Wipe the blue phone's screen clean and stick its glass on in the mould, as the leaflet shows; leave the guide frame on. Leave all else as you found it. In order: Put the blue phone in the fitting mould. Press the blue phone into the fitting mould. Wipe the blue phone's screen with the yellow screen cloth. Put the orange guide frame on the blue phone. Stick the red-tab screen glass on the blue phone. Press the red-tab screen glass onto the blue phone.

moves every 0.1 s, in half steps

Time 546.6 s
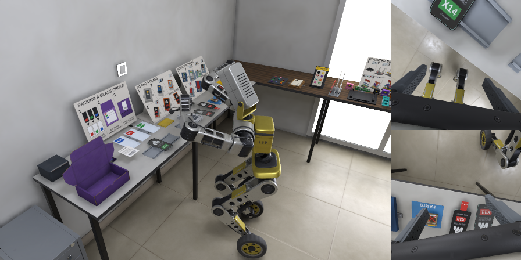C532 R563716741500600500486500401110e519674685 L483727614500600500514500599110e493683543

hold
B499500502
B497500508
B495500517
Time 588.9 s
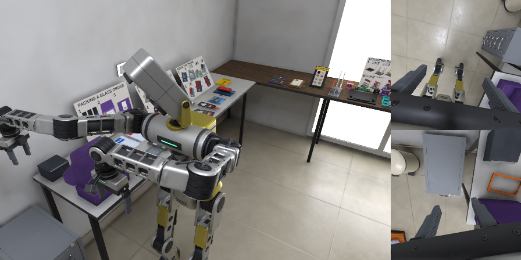C532 R310683482500600500525500597059e379629463 L434668405500600500415500553110e503624385

B536501509
B532501508
B527500507
B521500505
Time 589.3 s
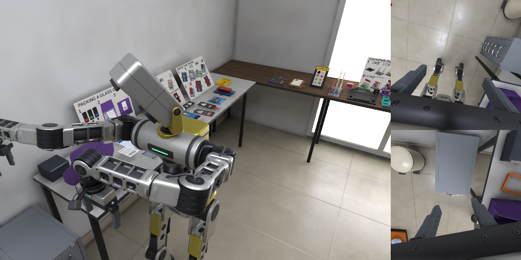C532 R303683465500600500522500597059e373629448 L429668391500600500414500551110e498624373

B515500504
B510500503
hold
hold
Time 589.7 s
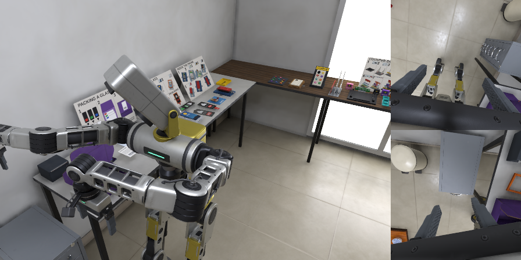C532 R300683460500600500521500598059e370629443 L427668387500600500413500550110e497624369

hold
hold
hold
R509510519500512500475
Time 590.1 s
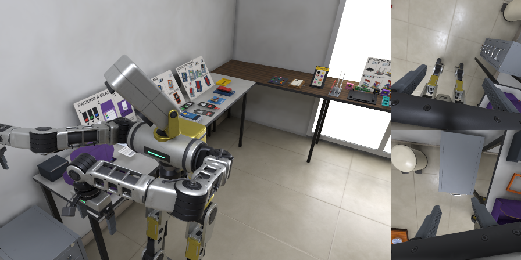C532 R300683460500600500522500598059e371629443 L427668387500600500413500550110e497624369

R520520544500528500500
R531530567500544500500
R538538583500554500500
R540542589500558500500
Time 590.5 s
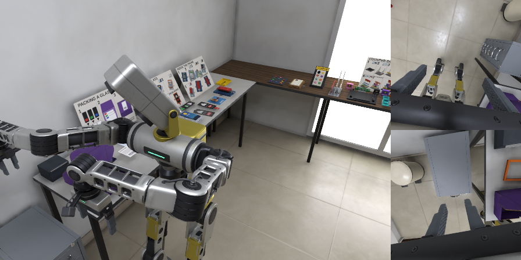C532 R306688471500600500545500589034e371631441 L427668387500600500413500550110e497624369

R540542592501558499500
R542542593501558499500
R543542592500558500500
R542542590500558500500
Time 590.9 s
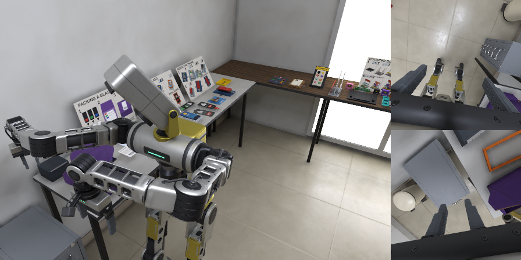C532 R315697491500600500579500562034e368634444 L427668387500600500413500550110e497624369

R542542590501560499500
R542542590501560499500
R542542590500558500500
R540542592500558500500
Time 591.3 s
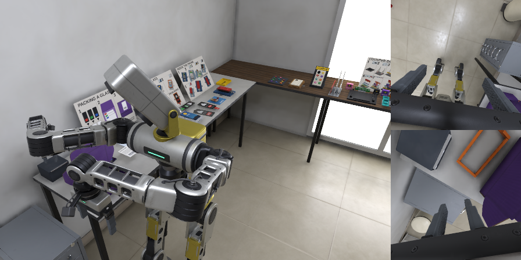C532 R325708513500600500599500516034e361639452 L427668387500600500413500550110e497624369

R542542590500558500500
R543542592501558499500
R542542590501558499500
R540544592501558501500
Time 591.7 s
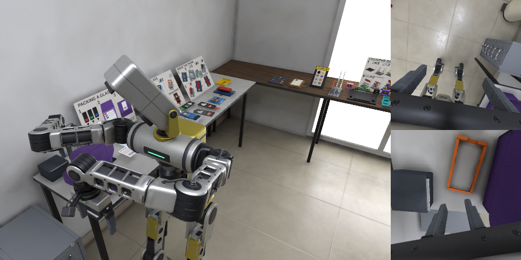C532 R335717533500600500596500471034e354644466 L427668387500600500413500550110e497624369

R539548587500556500500
R534562573500548500500
R527574557500536500500
R515568533501522501500
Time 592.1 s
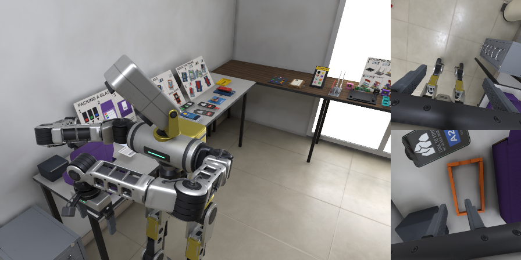C532 R342728547500600499581499441034e350649483 L427668387500600500413500550110e497624369

R507554513
R501530501501502499500
hold
hold
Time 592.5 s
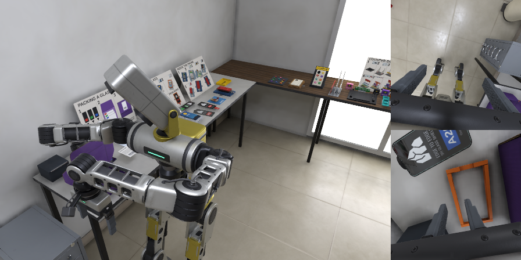C532 R343738551500600500577500436034e350651486 L427668387500600500413500550110e497624369

hold
R494518497
R492538494
R490550496
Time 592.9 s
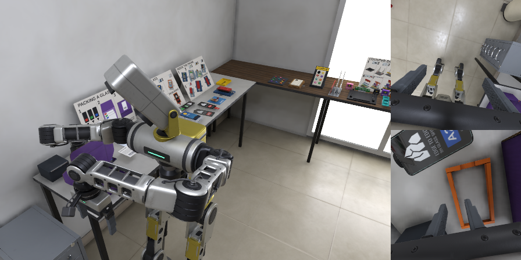C532 R343742550501600500577499436034e350652487 L427668387500600500413500550110e497624369

R493554496501500501500
R497548497
R499534499
R500516500
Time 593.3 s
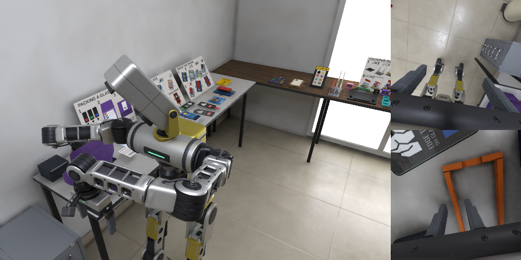C532 R341752549500600500577500436034e350656491 L427668387500600500413500550110e497624369

R500504500
hold
hold
R500500500500500500466
hold
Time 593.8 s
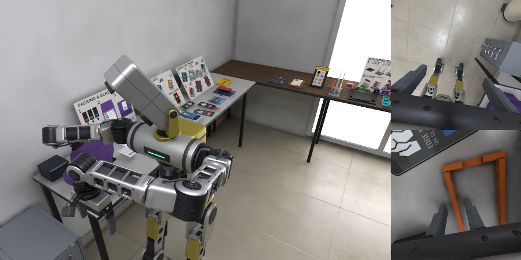C532 R341752549500600500577500436032e350656491 L427668387500600500413500550110e497624369

hold
hold
hold
hold
R501490501
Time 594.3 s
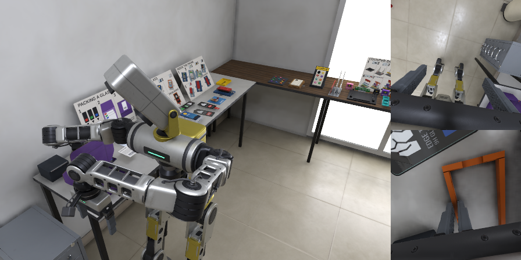C532 R342752549500600500577500436009e350656491 L427668387500600500413500550110e497624369

R500474503
R497456506
R491440514
R488432520
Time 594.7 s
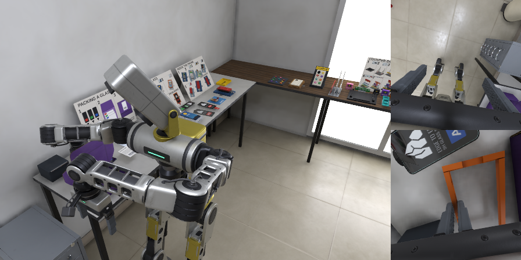C532 R340741552500600501577501436009e350653489 L427668387500600500413500550110e497624369

R490428524
R492424527
R498422530
R501432527
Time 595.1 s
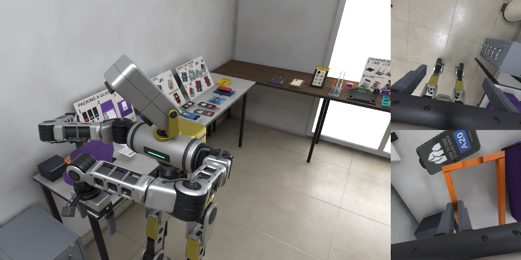C532 R339725557500600501577500436009e350649489 L427668387500600500413500550110e497624369

R501448521
R498468513
R500486506
hold
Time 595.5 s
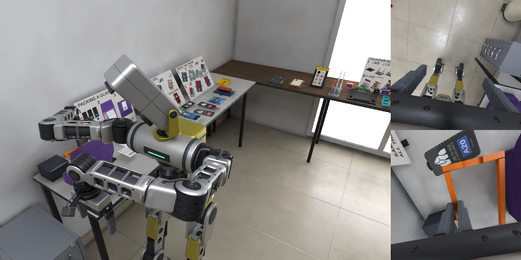C532 R339719560500600500577500436009e350648490 L427668387500600500413500550110e497624369

hold
hold
B498500499
B493500497
B486500494
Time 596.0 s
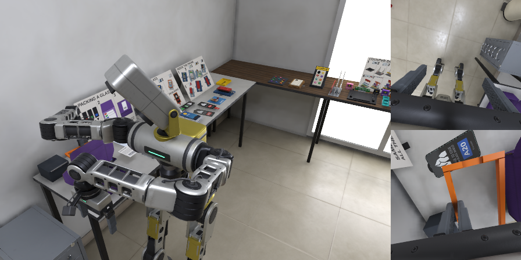C532 R340719561500600501577500436009e350648491 L427668388500600500414500550110e497624370

B478500490
B471500487
B464501484
B458501482
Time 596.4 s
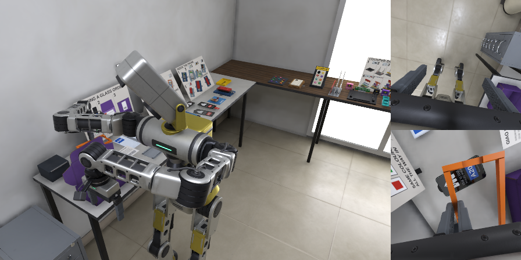C532 R350719576500600500574500433009e357648507 L430668400500600500415500553110e499624380

B452501479
R501500501 B447501476
B443501474
B439501472
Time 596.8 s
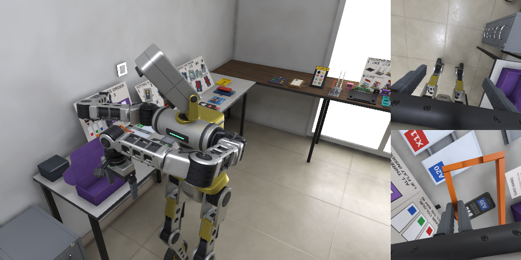C532 R372719609500600500568500427009e372648534 L439668427500600500420500560110e504624398

B435502471
R501500501 B432502470
B430502469
B429502468
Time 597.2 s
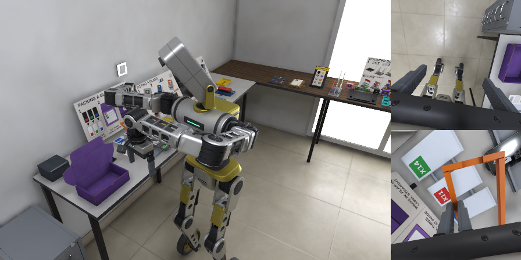C532 R398719639500600500562500422009e394648569 L449668452500600500425500566110e513624421

L499500501 B428502468
R500498500 B429502468
B430502468
B432502469
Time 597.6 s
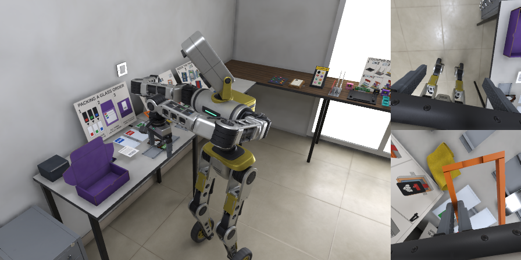C532 R435719677500600500553500415009e420648603 L465668485500600500433500574110e524624444

B435502471
B438502473
B442502474
B447501476
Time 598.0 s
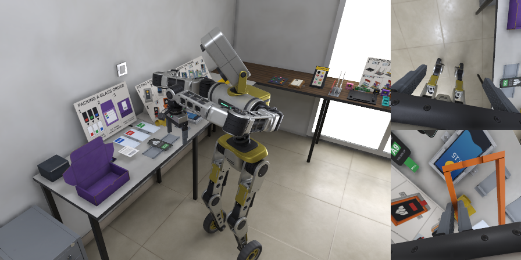C532 R463719699500600500547500412009e446648631 L479668506500600500439500579110e537624463

B452501478
B458501481
R497500497 L500500497 B464500484
B471500487
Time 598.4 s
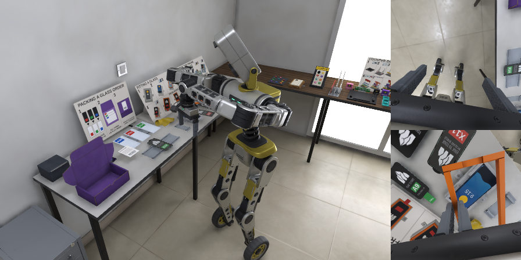C532 R488719717500600500541500409009e466648648 L492668523500600500444500583110e546624476

B478500490
B485500493
B493500497
hold
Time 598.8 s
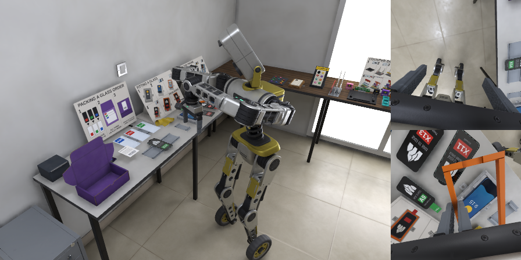C532 R495719721500600500540500408009e473648655 L496668528500600500445500584110e549624481

hold
hold
hold
hold
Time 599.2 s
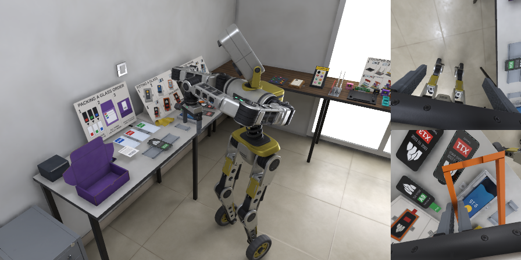C532 R495719721500600500540500408009e473648654 L495668527500600500445500584110e549624480

hold
R500500492500520500500
R502500482500540500500
R502500476500556500500
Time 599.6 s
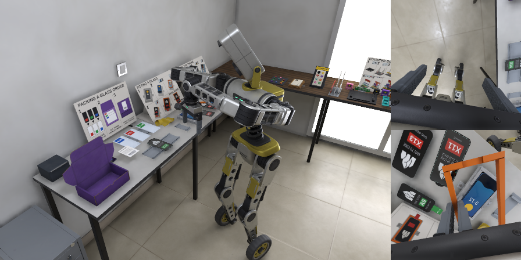C532 R495719719500600501521501402009e472647653 L495668527500600500445500584110e549624480

R504500472500566500500
R504500469499570501500
R504502469497570500500
R504516472499568499500
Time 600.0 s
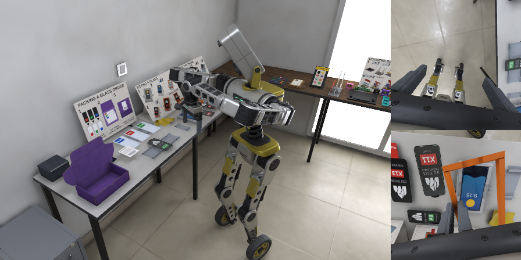C532 R496720712500600500469500405009e470646648 L496668527500600500445500584110e549624480

R502538473500560500500
R502566484500538500500
R500582494500516500500
R500574500
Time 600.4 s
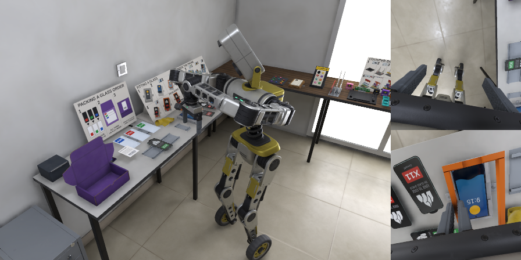C532 R496732709500600500447500415009e470649648 L495668527500600500445500584110e549624480

R500552500
R500526500
hold
hold
hold
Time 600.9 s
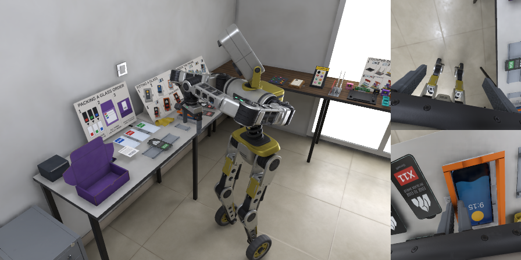C532 R496740709500600500447500415009e471651651 L495668527500600500445500584110e549624480

R501510499e501510501
R503522500
R503524500
R500520500
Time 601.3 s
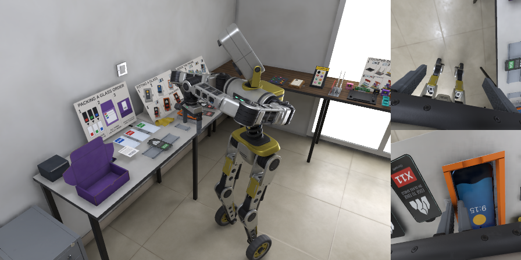C532 R496743709500600500447500415009e471652652 L495668527500600500445500584110e549624480

R500516500
R500512500
R500506500
R500502500
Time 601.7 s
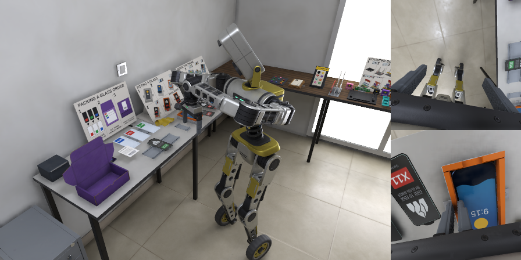C532 R496746709500600500447500415009e472653653 L495668527500600500445500584110e549624480

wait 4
R499502499
hold
hold
R500502500500500500525
hold
hold
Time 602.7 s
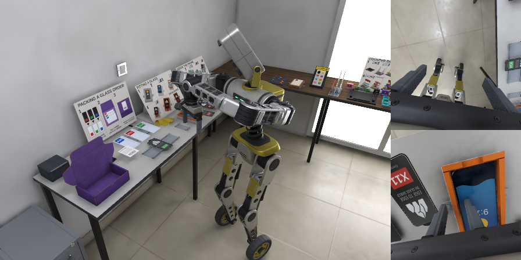C532 R496746709500600500447500415034e472653653 L495668527500600500445500584110e549624480

R500500500
R500490500
R500472500
R510464507500500500511
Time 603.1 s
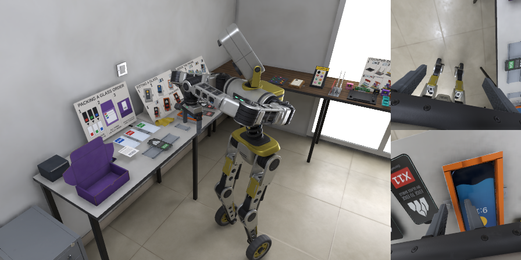C532 R496743709500600500447500415034e472652652 L495668527500600500445500584110e549624480

R528464523
R549476542
R564490555
R575498561
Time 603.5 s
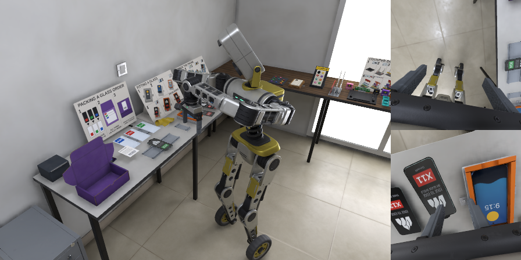C532 R506738717500600500447500415045e476652659 L495668527500600500445500584110e549624480

R575500561
R573500563
R573500563
R576498563
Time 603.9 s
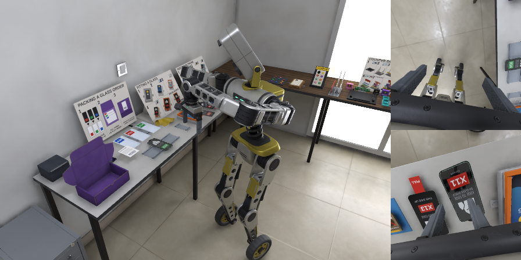C532 R522738731500600500447500415045e488652675 L495668527500600500445500584110e549624480

R574500560
R562500551
R546500539
R528500523
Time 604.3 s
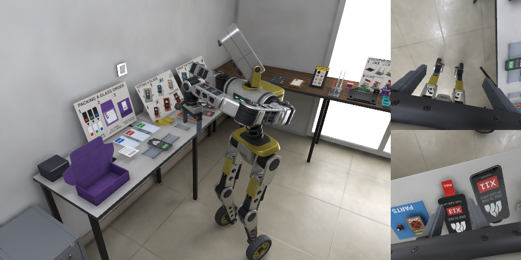C532 R536738742500600500447500415045e503651686 L496668527500600500445500584110e549624480

R512500510
hold
hold
R510516493
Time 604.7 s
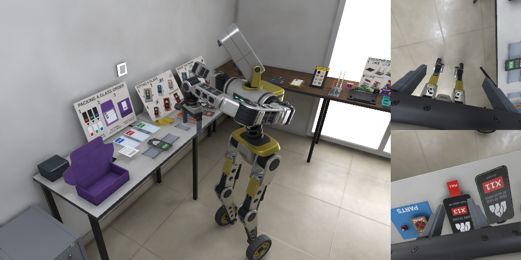C532 R538738743500600500447500415045e505651687 L495668527500600500445500584110e549624480

R522534488
R524550485
R522558488
R513552493
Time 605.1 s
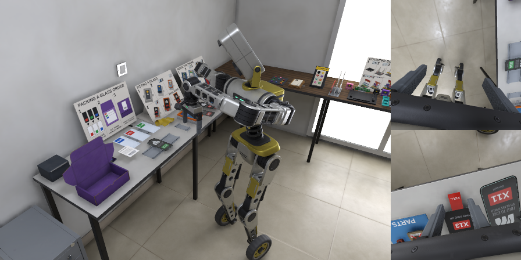C532 R542748740500600500447500415045e510653690 L495668527500600500445500584110e549624480

R504538496
R501520499
R500506500
hold
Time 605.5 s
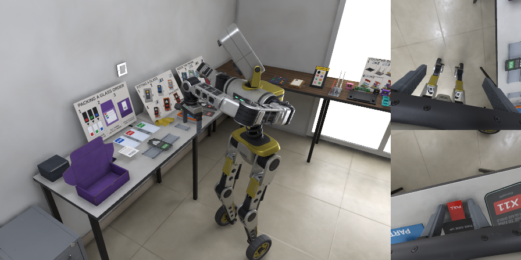C532 R543753740500600500447500415045e513654691 L495668527500600500445500584110e549624480

hold
R500500500500500500460
R500500500500500500460
R500500500500500500467
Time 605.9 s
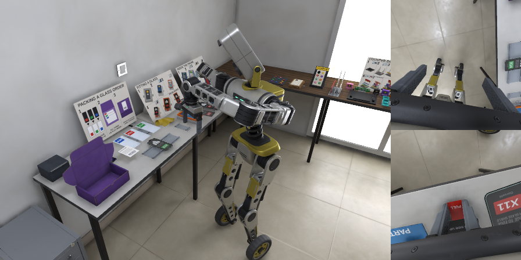C532 R543753740500600500447500415025e513654691 L495668527500600500445500584110e549624480

hold
R500496500
R500482500
R500464500
R497448494
